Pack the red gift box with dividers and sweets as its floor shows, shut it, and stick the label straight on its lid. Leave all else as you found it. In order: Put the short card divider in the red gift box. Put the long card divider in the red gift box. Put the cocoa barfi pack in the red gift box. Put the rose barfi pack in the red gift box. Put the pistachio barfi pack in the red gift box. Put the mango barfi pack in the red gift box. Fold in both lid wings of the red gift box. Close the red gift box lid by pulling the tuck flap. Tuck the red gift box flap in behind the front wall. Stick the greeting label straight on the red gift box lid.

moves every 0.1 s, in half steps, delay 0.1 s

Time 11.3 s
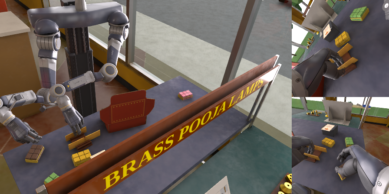C537 R384715447542585532560500420022t515528625i523565625m506565625r490540566l479539560e379703511 L424729471512599510436500577013t515467624i524439626m506440625r490460566l478461560e460676539

Lt500496500i500506499m500504500
Lt500496500i500505500m500504500
Lt500496500i500504500m500504500
Lt500501500i500499500m500505500
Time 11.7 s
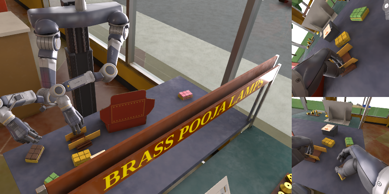C537 R384715447542585532560500420022t515528625i523565625m506565625r490540566l479539560e379703511 L424729471512599510436500577002t515462624i524446626m506445625r490460566l478461560e460676539

Lt500496499i499503499m500501500
Lt501490496i499505498m500502498r500500498l501500498
Lt501484494i498508497m500504497r500500497
Lm500505497l501500497
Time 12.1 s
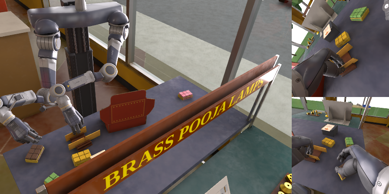C537 R384715447542585532560500420022t515528625i523565625m506565625r490540566l479539560e379703511 L424729471512599510436500577000t515462624i524447626m506447625r490460565l478461559e460676539

Li498508497r500500497
Lr500500497l501500497
hold
Lr500500497l500500498
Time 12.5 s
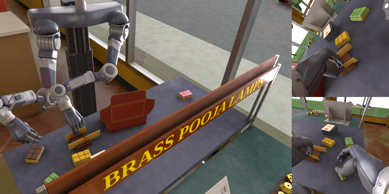C537 R384715447542585532560500420022t515528625i523565625m506565625r490540566l479539560e379703511 L424729471512599510436500577000t515460624i524447626m506447625r490460562l479461556e460676539

Ll500500498
hold
L499494503r500499498l500499498
L499476503
L502454504500502500500
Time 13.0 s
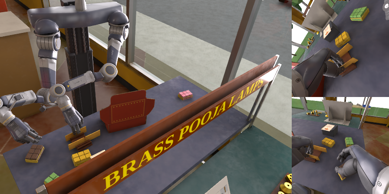C537 R384715447542585532560500420022t515528625i523565625m506565625r490540566l479539560e379703511 L424728471512599510436500577000t515460624i524447626m506447625r490460558l479460553e460676539

L511436510498506501500t502487496r499499499l500499499
L521426519500512500500
L539440533500524500500e570508500
L551462547500534500500m499506497r500499499l500499499e593524514
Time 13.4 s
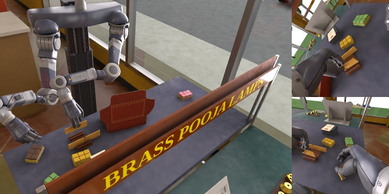C537 R384715447543585532560500420022t515528625i523565625m506565625r490540566l479539560e379703511 L426716473512599509440500580000t515460624i524448625m506446625r490459557l478459552e466674537

L558474553500536500500e596530525
R506498504 L558474553500538500500
R526498504494500507500 L556474554499538498500
R549498507489498516500 L556474554499538498500
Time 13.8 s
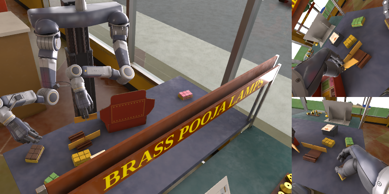C537 R385715447542585532560500420022t515528625i523565625m506565625r490540566l479539560e379703511 L438709483514599505464500593000t515460624i524447626m506446625r490458556l478458551e487680543

R575496511484498522500 L558472553502538499500
R594496511479498527500 L558474553502536499500e576510550
R601496512477496527500 L559476550500536500500e572508556
R601498512475496528500 L558480549500538500500e567510564
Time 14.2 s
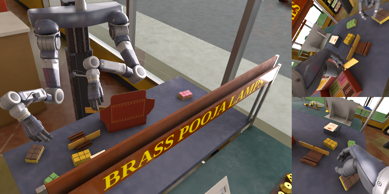C537 R399715449528593522561500421022t515528625i523565625m506565625r490540566l479539560e385707519 L451703494516599501492501600000t515460624i524447626m506446625r490458556l478458551e504685553

R600504513475498528500 L559482546500538500500
R593512514479498527500 L560486543500536500500
R565528509486498517500 L563490540502536499500
R530540504492498508500 L564492535502538499500
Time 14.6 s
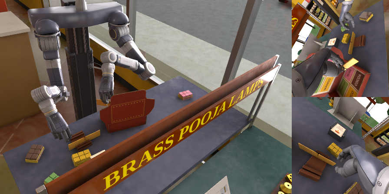C537 R420717450506600505563500422022t515528625i523565625m506565625r490540566l479539560e389710528 L464699504515599496520501598000t515460624i524447626m506446625r490458556l478458551e518688570

R508530503 L565496533500538500500e538502586
R501510502 L566500532499536498500
R499500503500500500500 L567504529499536498500
L569506527500538500500
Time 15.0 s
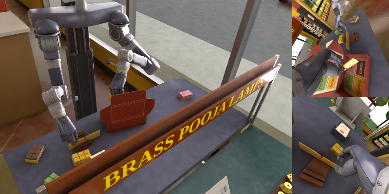C537 R425722451503600502563500423022t515528625i523565625m506565625r490540566l479539560e388711532 L478699511514599492547501588000t515460624i524447626m506446625r490458556l478458551e526689589

L570508526502538499500
L570508524501538497500
L568510525499538498500
L566510526500538500500
